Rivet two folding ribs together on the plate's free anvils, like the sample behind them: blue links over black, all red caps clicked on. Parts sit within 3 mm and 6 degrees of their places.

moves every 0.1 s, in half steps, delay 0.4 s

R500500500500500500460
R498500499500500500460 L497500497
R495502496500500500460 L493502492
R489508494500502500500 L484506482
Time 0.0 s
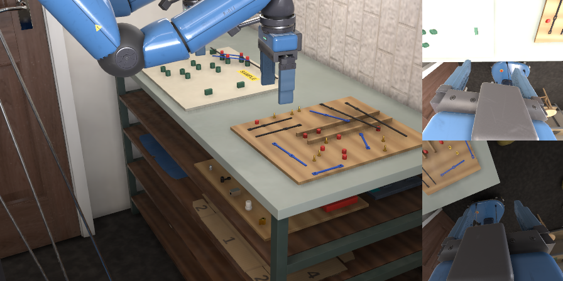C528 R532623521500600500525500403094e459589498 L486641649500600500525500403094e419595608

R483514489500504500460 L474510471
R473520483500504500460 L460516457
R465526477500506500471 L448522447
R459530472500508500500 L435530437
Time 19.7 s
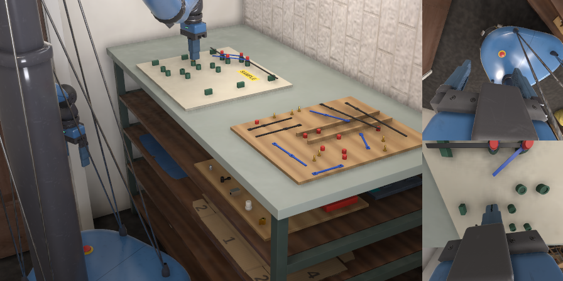C528 R480680738500600500559500419002e467612660 L380740667500600500579500439094e340635615

hold
hold
R500502500500500500520
hold
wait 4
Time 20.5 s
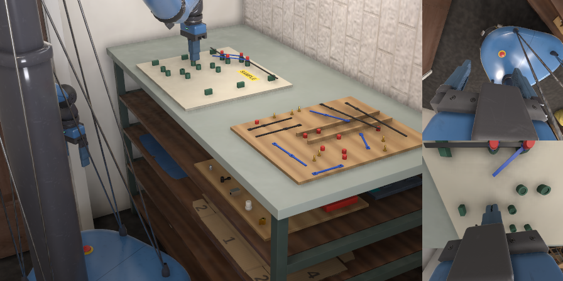C528 R480680738500600500559500419002e467611660 L380740667500600500579500439094e340635615

hold
hold
R500492500
R501484498
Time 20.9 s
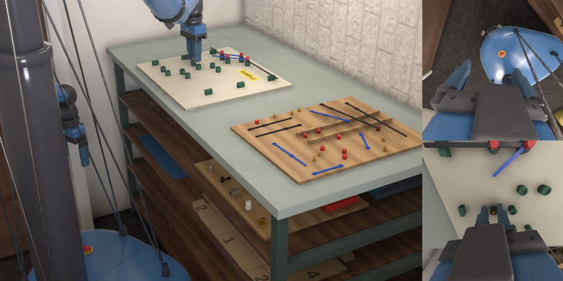C528 R480681738500600500559500419022e467611660 L380740667500600500579500439094e340635615

R506476496
R512474489
R523478476
R536486462
R554492446
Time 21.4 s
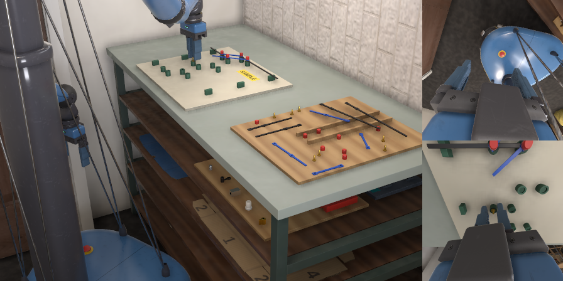C528 R481677737500600500559500419022e467613659 L380740667500600500579500439094e340635615

R567498434500502500500
R578500421
R585500411500502500500
R588500407501502498500
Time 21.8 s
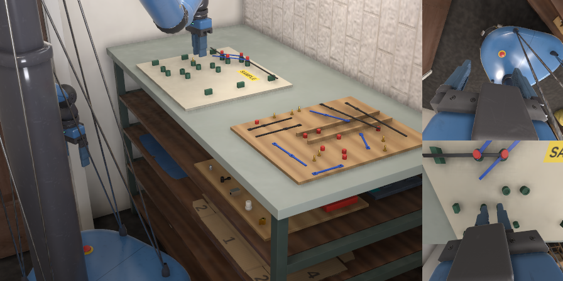C528 R489674729500600500559500419022e470620652 L380740667500600500579500439094e340635615

R588500407
R586500407
R586500407498502499500
R586500407
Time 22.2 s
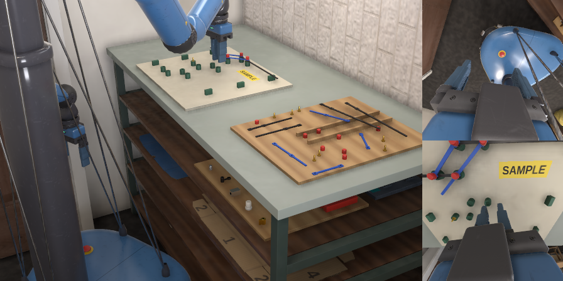C528 R507674710500600501558501419022e476630638 L380740667500600500579500439094e340635615

R585500406500502500500
R583500404501502498500
R583502404
R583500404
